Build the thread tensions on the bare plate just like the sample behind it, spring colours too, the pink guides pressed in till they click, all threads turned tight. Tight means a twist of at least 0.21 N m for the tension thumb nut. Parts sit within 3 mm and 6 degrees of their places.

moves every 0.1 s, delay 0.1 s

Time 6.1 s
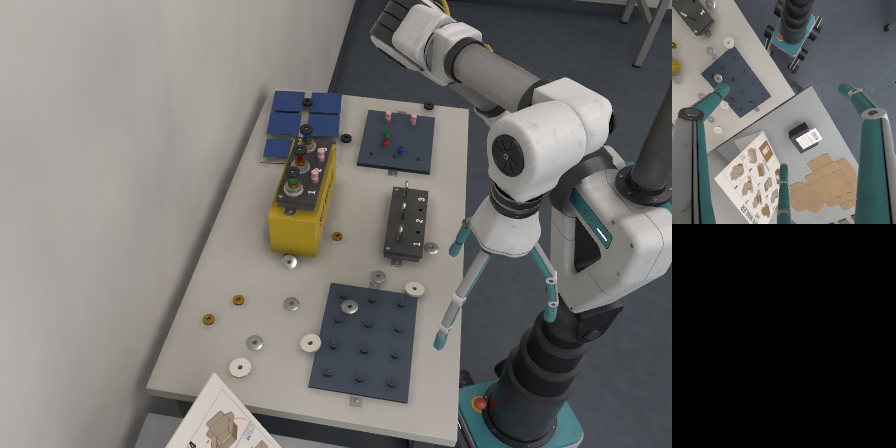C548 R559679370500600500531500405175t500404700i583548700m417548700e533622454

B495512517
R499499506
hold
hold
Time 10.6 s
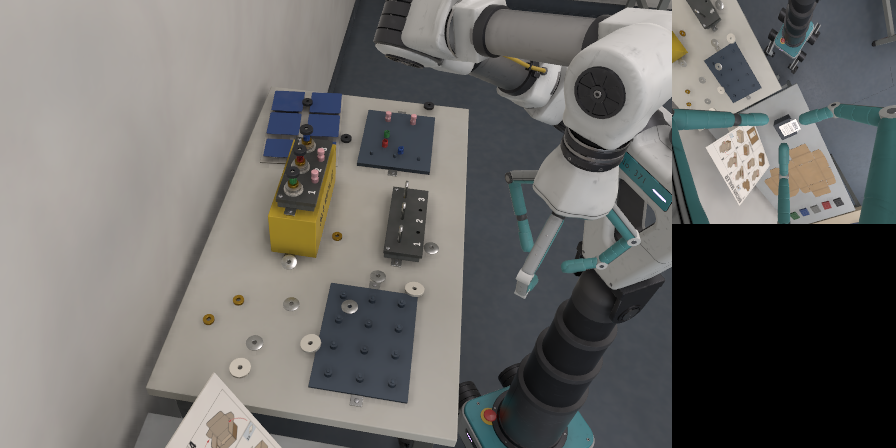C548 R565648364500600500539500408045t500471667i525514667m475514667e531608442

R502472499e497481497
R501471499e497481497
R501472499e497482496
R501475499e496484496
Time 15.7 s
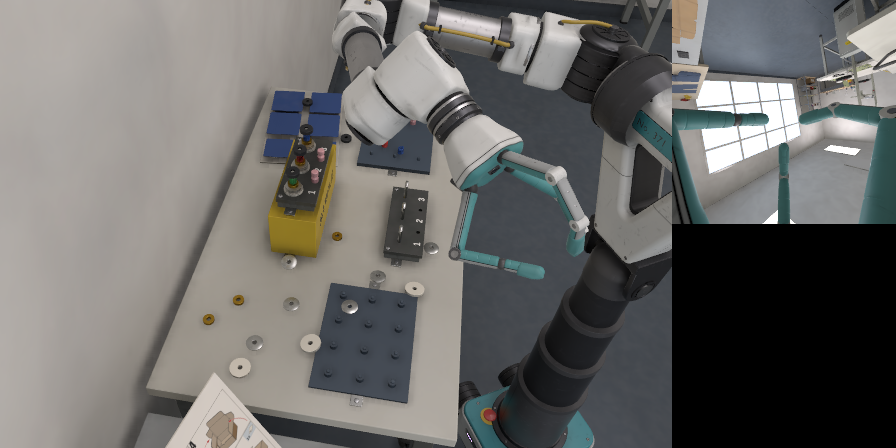C548 R560633347551541424580446525045t500471667i525514667m475514667e518630486

R419589534524500532500e500518504
R417585540526501528500e499519504
R418578546527503525500e500517504
R421571551528504522500
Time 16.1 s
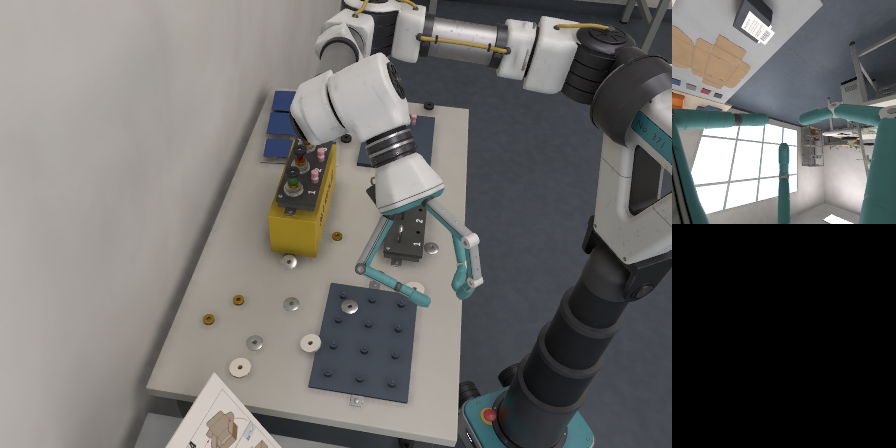C548 R529667361530575442595473515045t500471667i525514667m475514667e518637488

R426564554528506519500
R432556557527506516500
R440548557526507513500
R447541556525507511500
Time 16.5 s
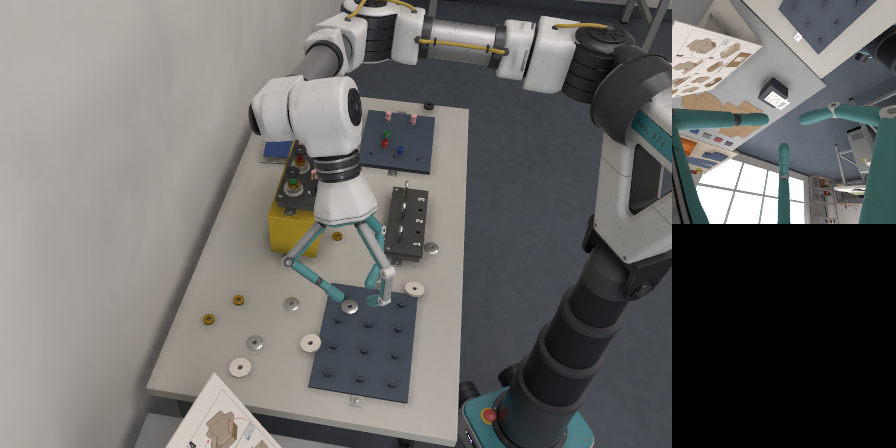C548 R507686378514591462599487505045t500471667i525514667m475514667e518636490

R455534554523507509500
R463528549521506507500
R470522544518505505500
R476517538515505504500
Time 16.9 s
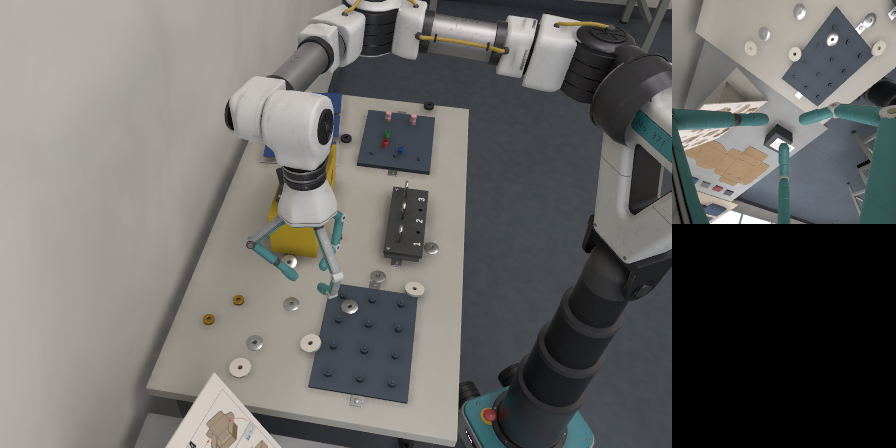C548 R492698397504599485600495495045t500471667i525514667m475514667e519634491

R482513531512504503500
R487509523510503502500
R493505515507502502500
R497502507
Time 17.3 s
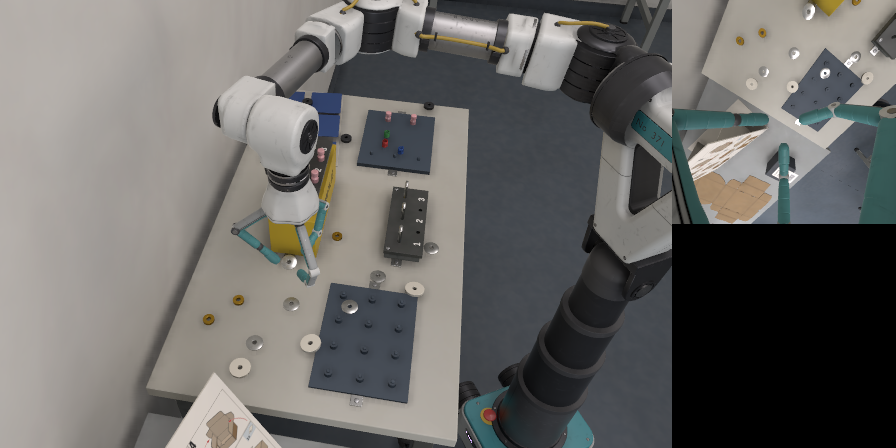C548 R485703408501600498600499491045t500471667i525514667m475514667e519633491

hold
hold
hold
hold
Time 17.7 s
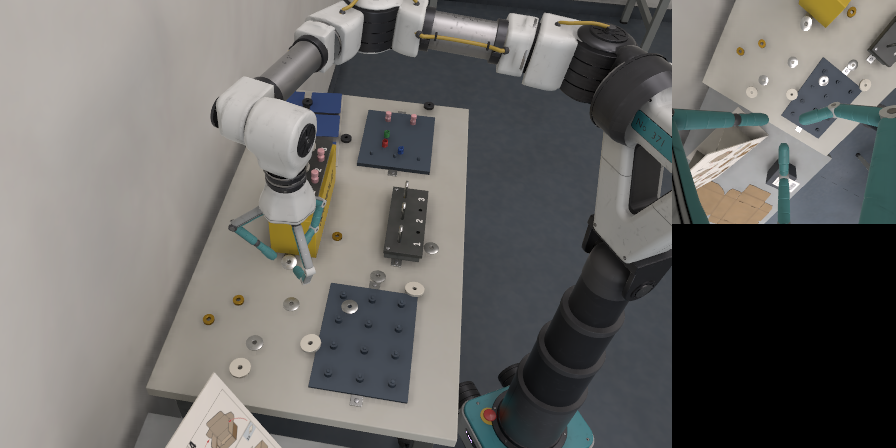C548 R485703409500600500600500490045t500471667i525514667m475514667e519633491

hold
R495511497500494500500
R489524494500487500500
R481541490500479500500
R476551487500473500500
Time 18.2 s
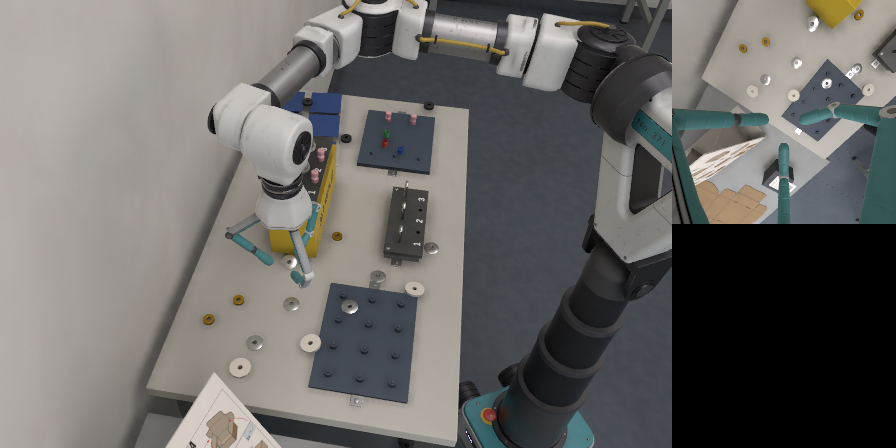C548 R480711407500600500600500505045t500471667i525514667m475514667e518636489

R473557486500470500500
R473560486500470501500
R473560486500470501500
R474561486500470501500
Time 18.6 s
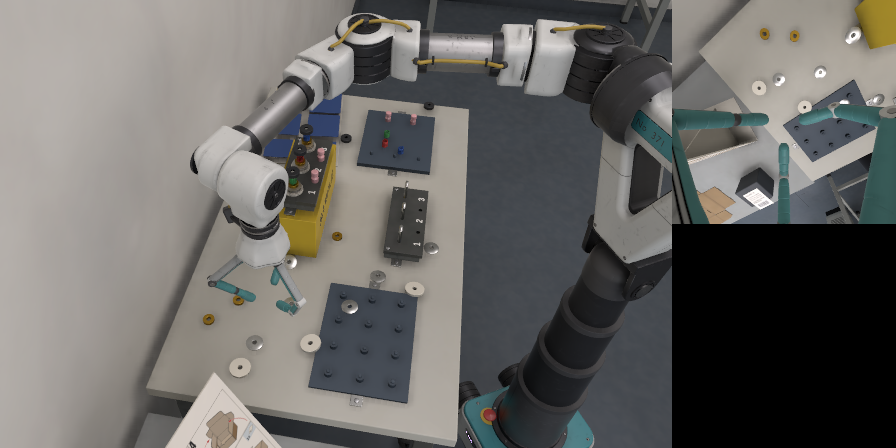C548 R473728403501600500594499533045t500471667i525514667m475514667e516645480

R473561486499471501500
R474561487499471501500
R475561487499472501500
R476560488500473501500
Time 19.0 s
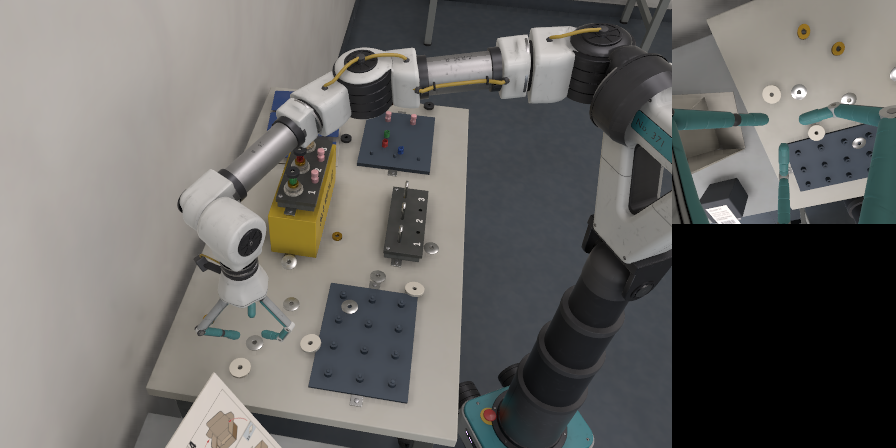C548 R463750399502600500577499564045t500471667i525514667m475514667e517656468

R481554490500478502500
R487545493500484502500
R493529496
hold
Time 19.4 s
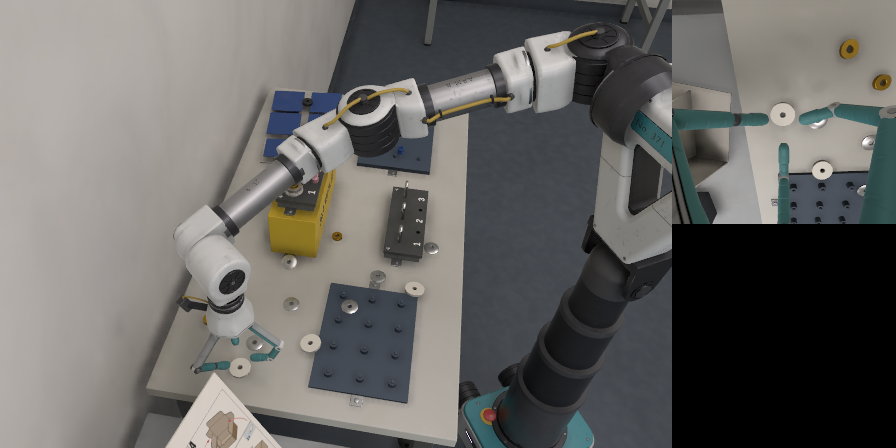C548 R458764397501600500565499576045t500471667i525514667m475514667e519664456

hold
R501499500500499501500
R502499500
hold
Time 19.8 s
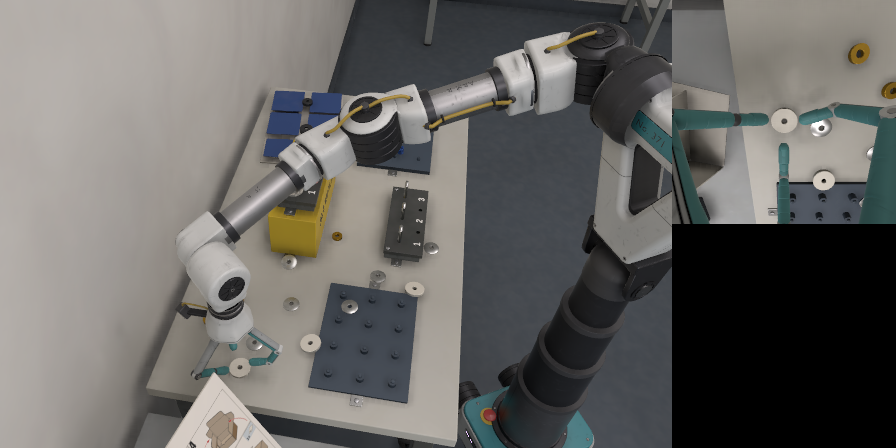C548 R458765397500600500564500577045t500471667i525514667m475514667e520665456

hold
R503506499
R503514499
R504519499
R503520499
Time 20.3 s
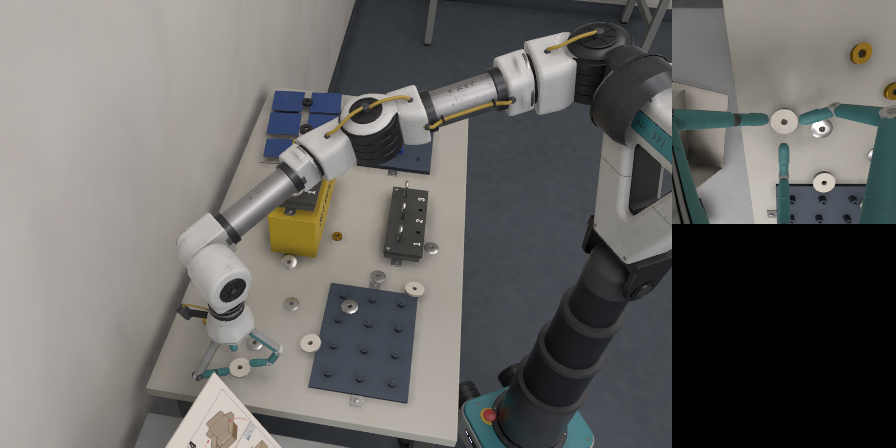C548 R458767397500600500564500577045t500471667i525514667m475514667e520667454

R502516499
R502512499
R502507500
R503505500500500500500
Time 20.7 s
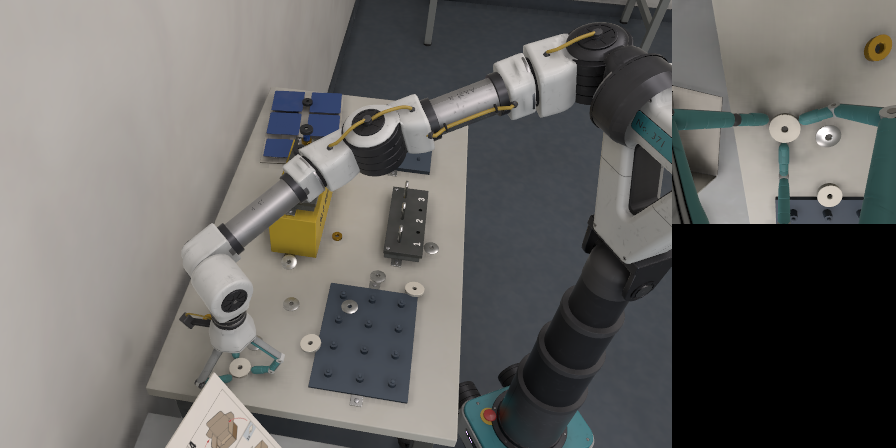C548 R458772396500600500564500577044t500472666i525514667m475514667e521669452

hold
Rt500499502
hold
Rt500498502i500500501
R503504501m499500501
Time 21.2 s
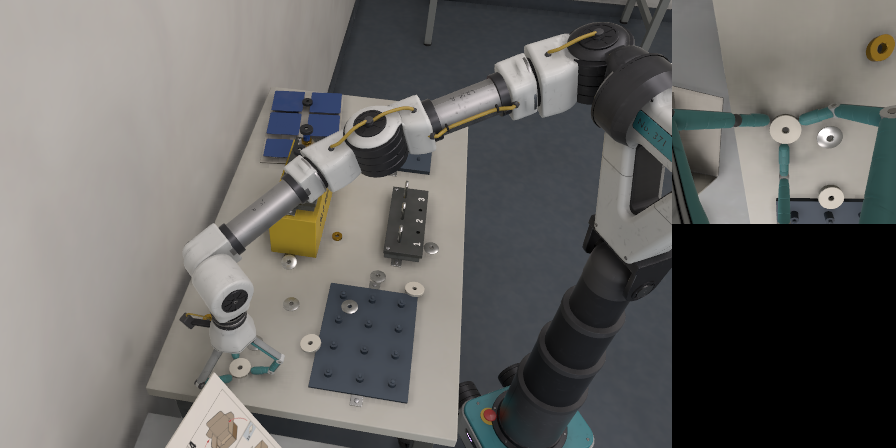C548 R458772396500600499564501577044t500472666i525514667m475514667e522670452

R503503501t500501502i498499501m502499501
R503500501t500503501i496498501m504498501
R503496501t500504501
R503496501t500504500i500500501m499500500
Rt500501500i498499499m502499499
R502496500t500502498i495497497m505497497
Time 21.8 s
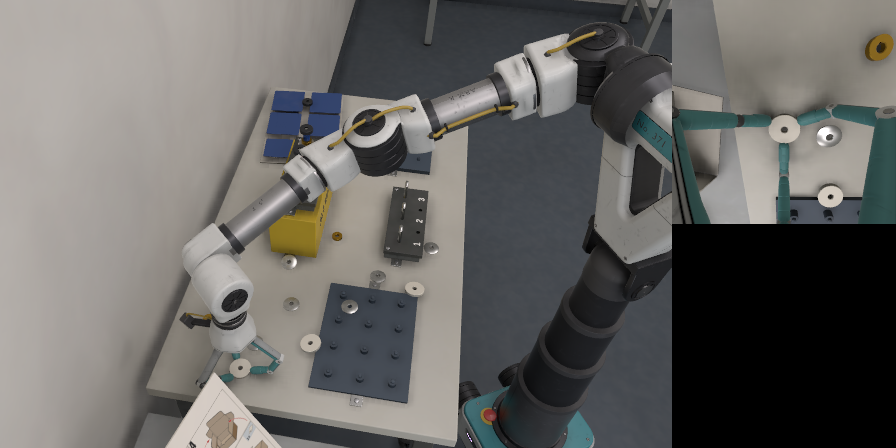C548 R458772396500600500564500577040t500476667i523514668m476514668e521669453

hold
hold
R502498500i497499499m503499499
Rt500501500
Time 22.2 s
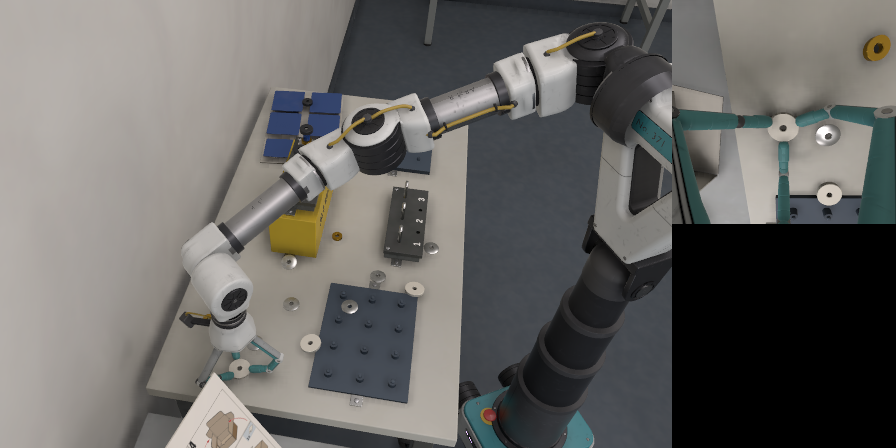C548 R458771396500600500564500577034t500477666i521511666m479512666e521669453

R502498500
R502492500
R504484502
R512476510t500502500i497498500m503498500
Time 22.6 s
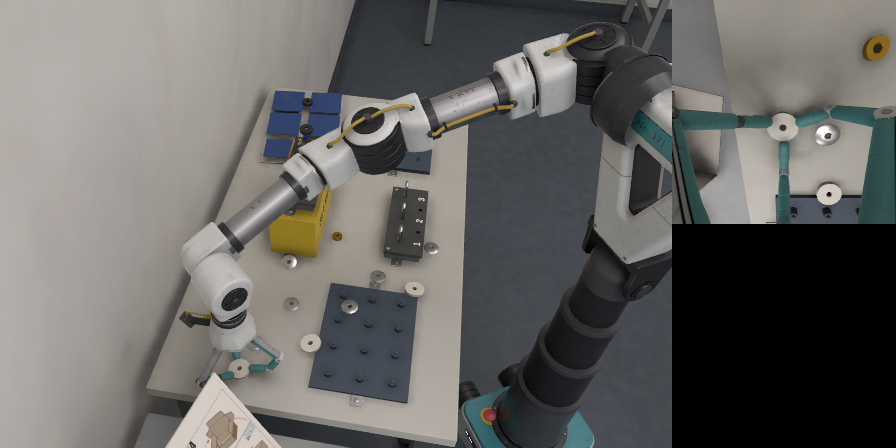C548 R458770396500600500564500577034t500477666i520512666m480512666e521668454

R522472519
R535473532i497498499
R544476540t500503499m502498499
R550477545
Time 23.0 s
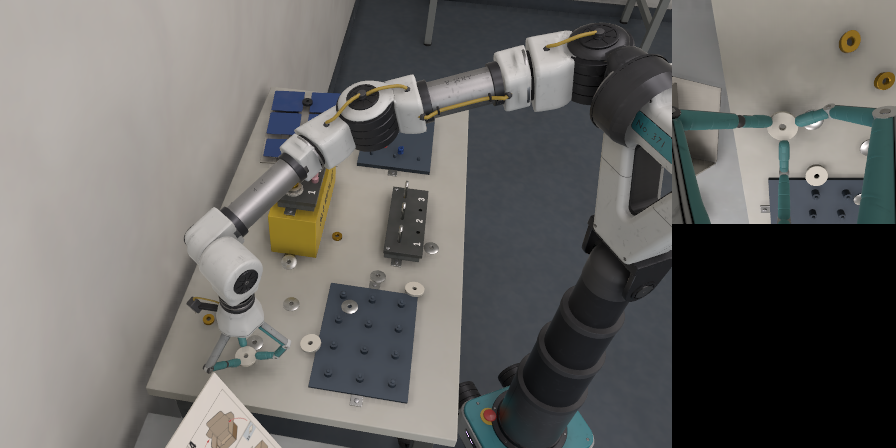C548 R465763403499600500564500577034t500476667i520511667m480511667e518662473

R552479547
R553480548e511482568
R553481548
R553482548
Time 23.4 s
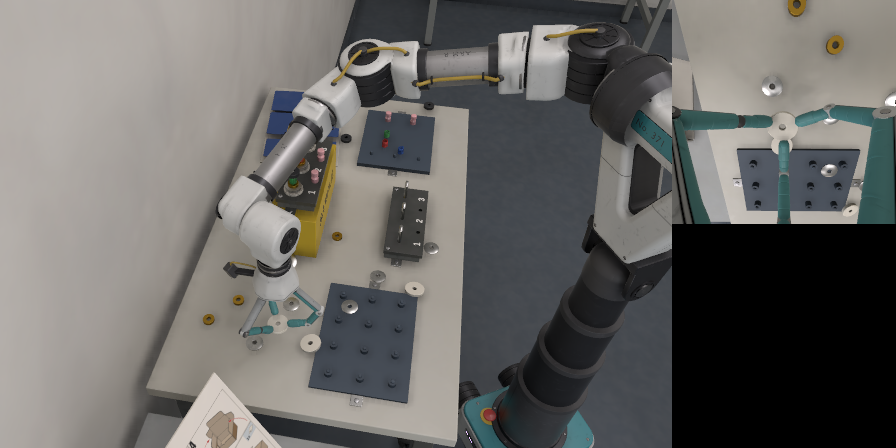C548 R480757418499600500564501577034t500477667i520511667m480511667e521656496

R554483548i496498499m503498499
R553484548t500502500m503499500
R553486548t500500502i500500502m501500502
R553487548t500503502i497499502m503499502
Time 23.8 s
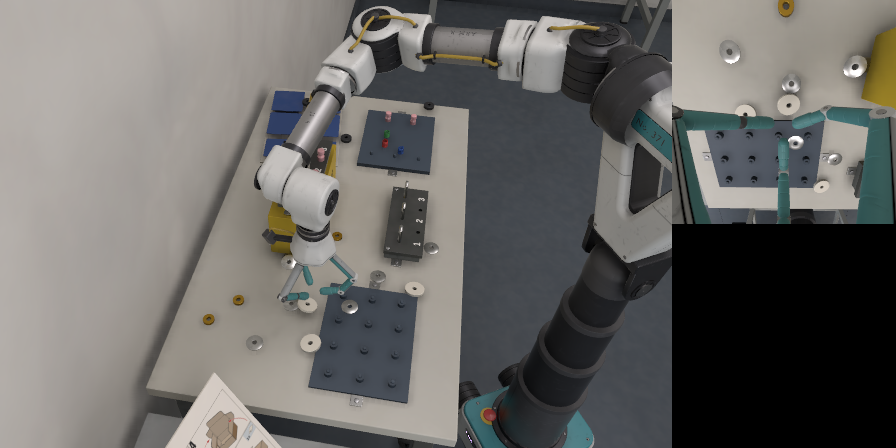C548 R497752433499600500564501577025t500480666i516509666m484509666e529652515

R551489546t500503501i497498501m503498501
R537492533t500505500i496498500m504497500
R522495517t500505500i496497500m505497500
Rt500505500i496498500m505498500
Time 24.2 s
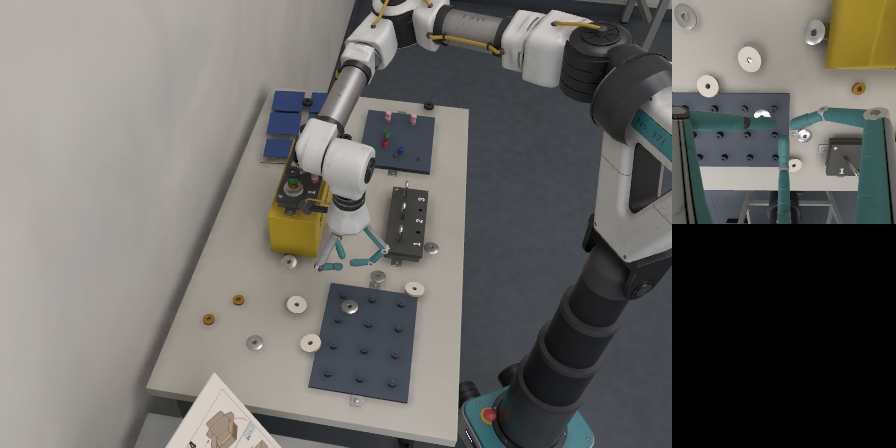C548 R512748447499600500564501577016t500485667i512507667m488506668e538650528

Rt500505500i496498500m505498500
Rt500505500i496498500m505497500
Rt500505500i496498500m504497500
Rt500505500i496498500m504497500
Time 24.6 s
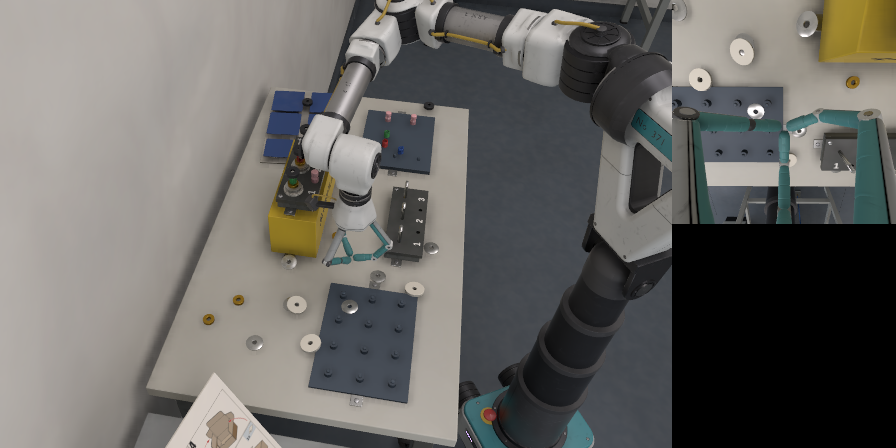C548 R512748447500600500564500577003t500492667i507504667m495503668e538650528

R501494499t500495500i504503500m494503500
R499483497t500488500i510506500m489507500
R495470493t500483500i514508500m485509500
R485461484t500484500i514508500m485509500
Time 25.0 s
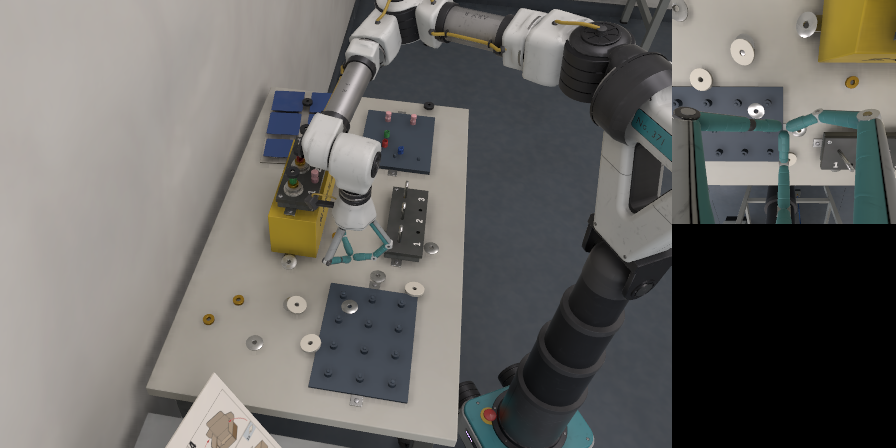C548 R512746447500600500564500577018t500484668i513508668m487508668e538649528

R476457475
R468456468
R465457464
R463459462
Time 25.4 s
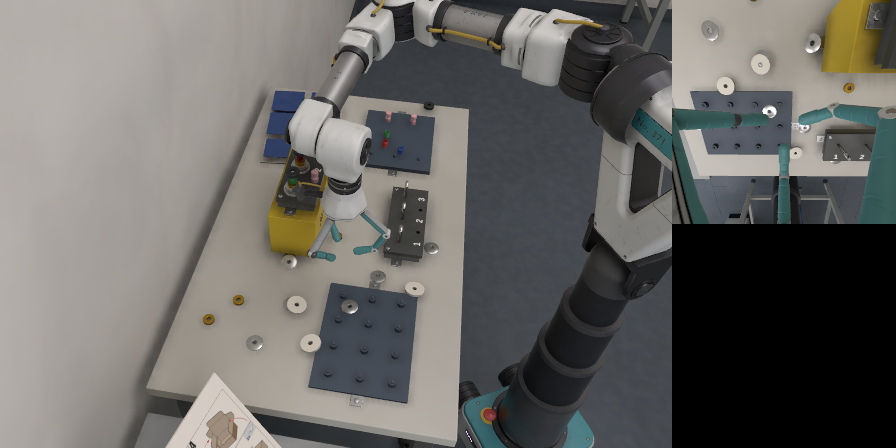C548 R503731438500600500564500577045t500471668i525515668m475515668e532646521

R463462462e477487461
R462466462e479488461
R466473465e482488464
R473486472e487496471
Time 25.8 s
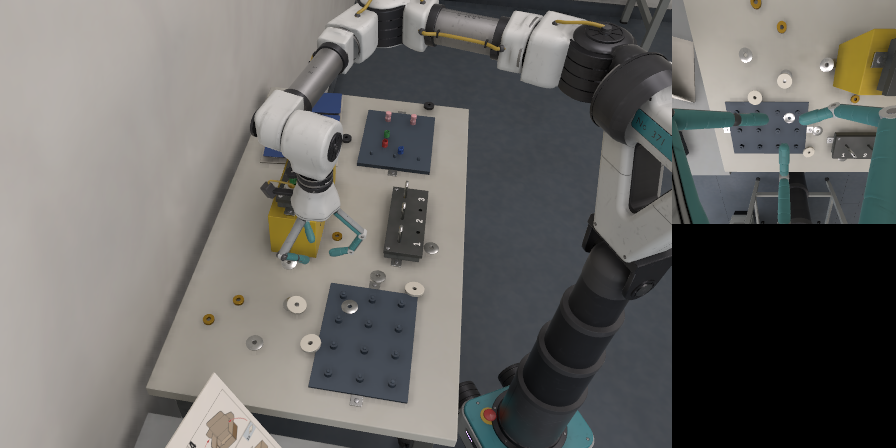C548 R492722428501600500564499577045t500471668i525515668m475515668e524642508

R482497481e492500481
hold
R497502496
hold
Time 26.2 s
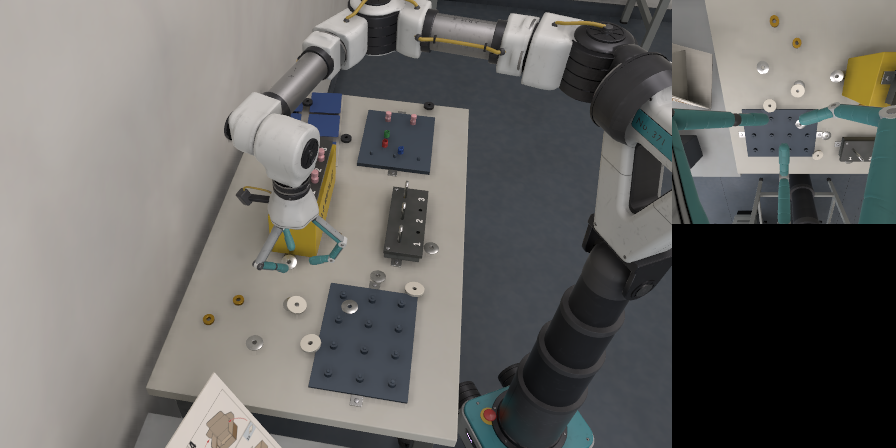C548 R485720422501600500564499577045t500471668i525515668m475515668e522641502

hold
R502511502501493502500
R502525506502486503500
R502542510503477505500
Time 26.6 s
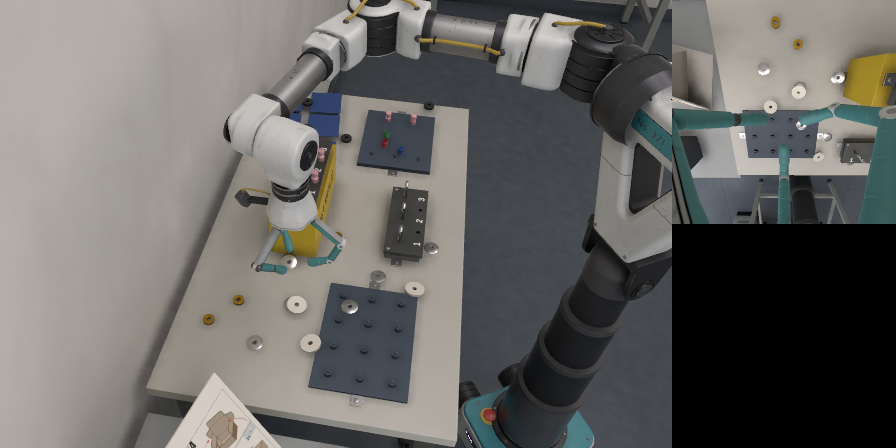C548 R485723422499600501559500581045t500471668i525515668m475515668e522642503

R501553513504471506500
R501559514505467507500
R502562515506466507500
R502562515506467506500
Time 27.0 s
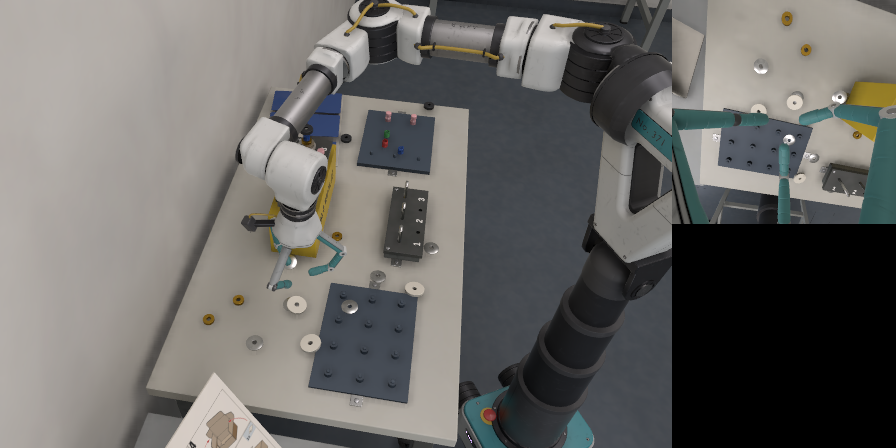C548 R485738426493600504534499594045t500471668i525515668m475515668e523649504

R502561514507468506500
R502554512506473505500e502517499
R502544509505479504500
R502528505503487502500
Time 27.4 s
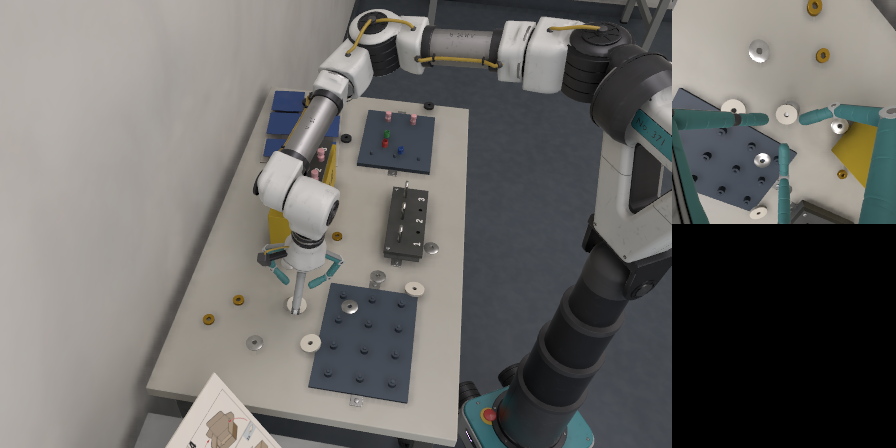C548 R484757431485599507502493600045t500471668i525515668m475515668e524654504

R502514502
hold
hold
hold
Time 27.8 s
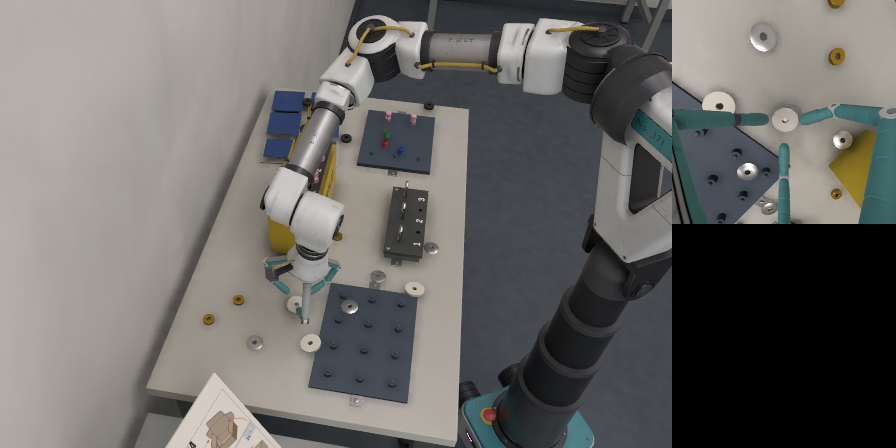C548 R484763432484598508493491599045t500471668i525515668m475515668e524656503

hold
hold
R501498500
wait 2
R499507501502500501500
R497516502504500501500
R497521502505500501500
R497519502
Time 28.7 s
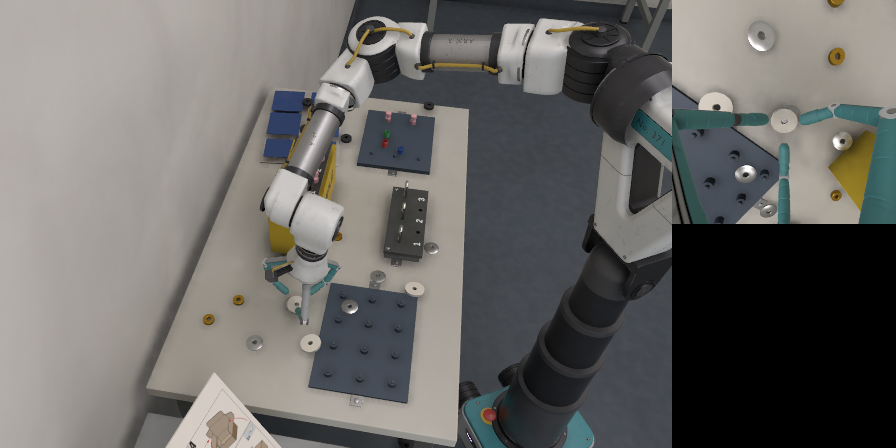C548 R483766433483598510494489599045t500471668i525515668m475515668e523657501

R499512501
hold
hold
hold
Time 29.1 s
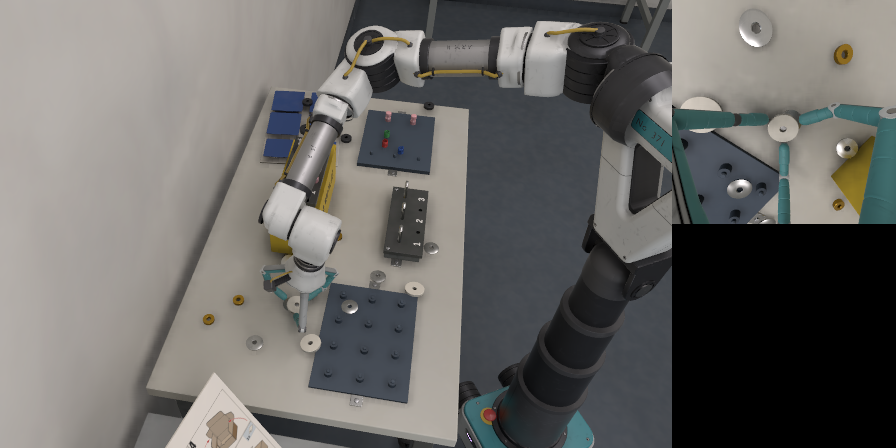C548 R483770434483598512494486599045t500471668i525515668m475515668e523659499

hold
Rt500505500i496497500m505497500
hold
Rt500505500i496497500
R501499500t500501500i496498500m500499500
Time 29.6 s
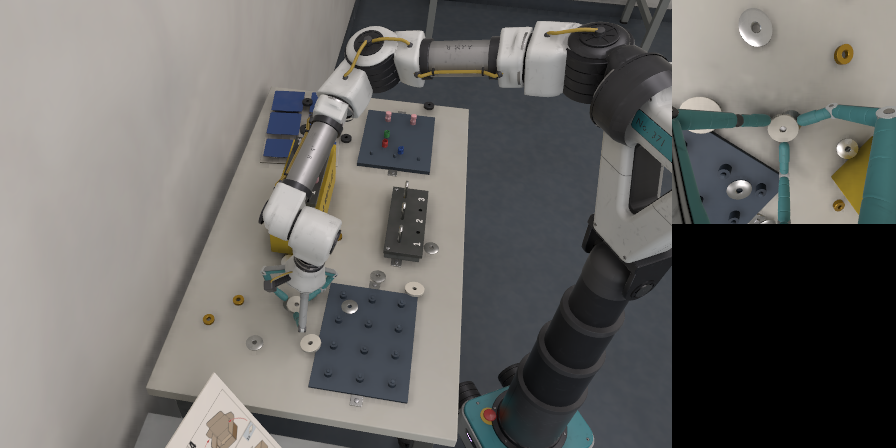C548 R483770434483598512494486599037t500475668i521512668m479513668e523659499

Rt500501499i498499499m502499499
Rt500503498i496498497m505497497
R502495500
R502487500500501500500i497498498
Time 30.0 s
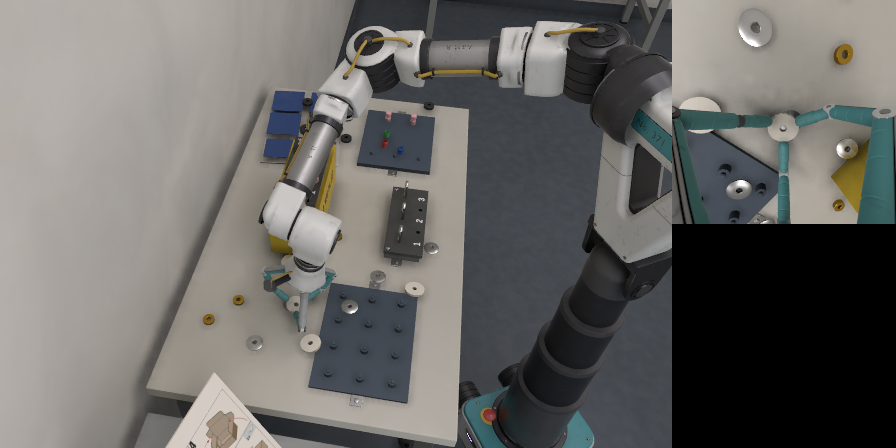C548 R483770434483598512494486599034t500477666i520511667m479512667e523659500

R509478505499503500500m503498499
R520470513497508500500i497499499
R534467522496512499500t500503499
R545466531495517498500
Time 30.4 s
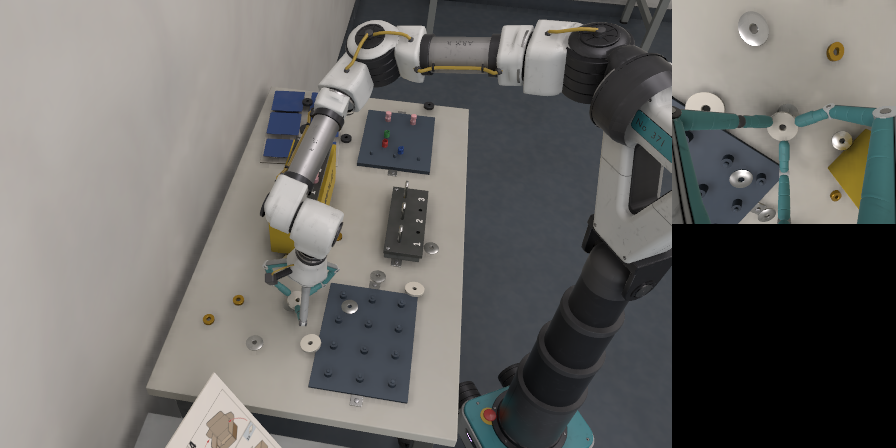C548 R486764436483598511498488599034t500477667i520511667m480512667e525655506

R552468536494520497500
R556470539494522496500e532484557
R559474540494522496500e536484556
R560476540494523495500
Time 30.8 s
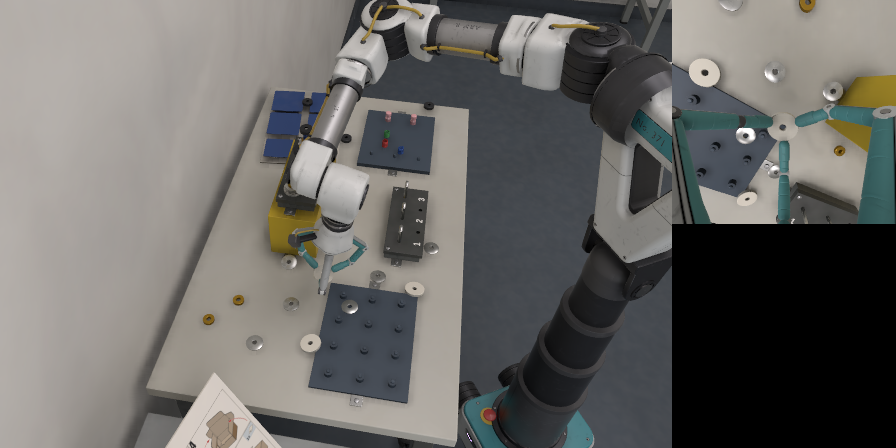C548 R504753449488599507522496597033t500477667i520511667m480512667e534650524

R560480540495523495500
R560482541495523495500
R561485542496523495500
R561488541496523494500
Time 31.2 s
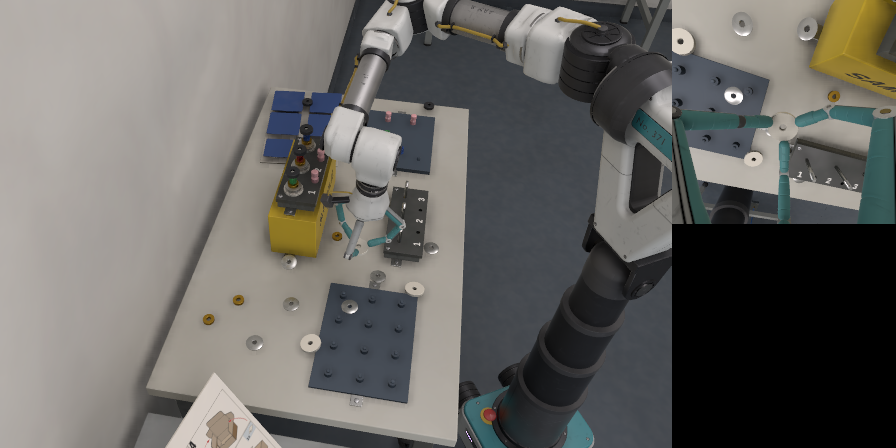C548 R521748460493600504543500590033t500477667i520511667m480512667e549647540

R554494536496521495500
R543503528497517496500
R528508518498511497500
R516507509
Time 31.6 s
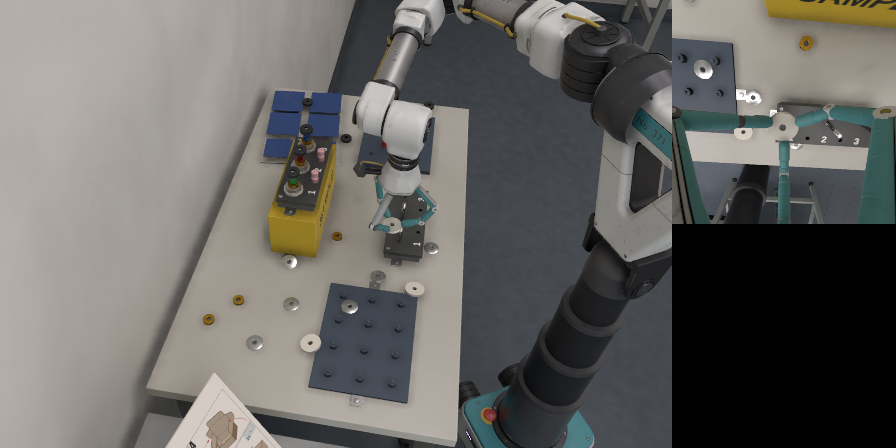C548 R538747471498600500562501579033t500477667i520511667m480512667e564645551

hold
hold
hold
hold
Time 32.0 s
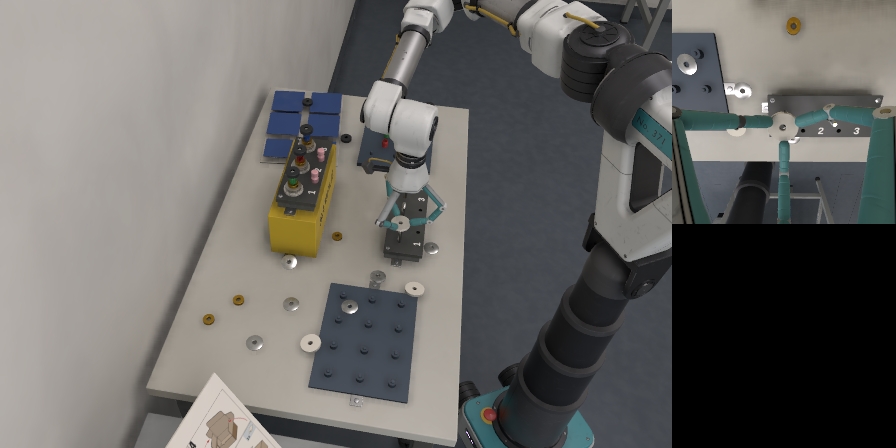C548 R540748472500600499564500577033t500477667i520511667m480512667e565645552

R503504501
R504508502
R504513503
R503516501
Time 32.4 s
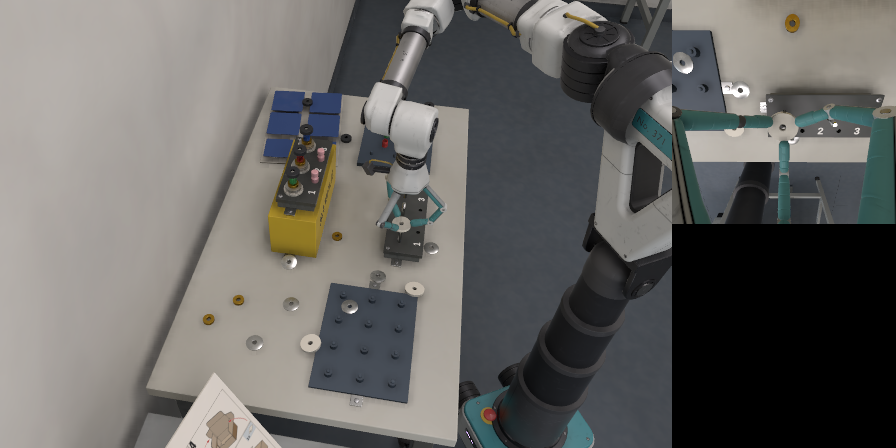C548 R541751473500600500564500577033t500477667i520511667m480512667e565645552

R501524500
R501530499
R501532499
R501528500
